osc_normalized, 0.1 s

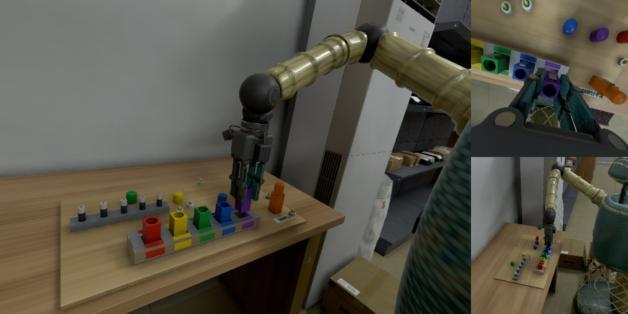R 523 61 103, 0 0 -100, -12 -99 0, 27. Camera 162 448 355, 69 -65 -30, -65 -75 13

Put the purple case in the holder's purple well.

[0.001, -0.002, -0.046, 0.000, 0.000, 0.000, 0.68]
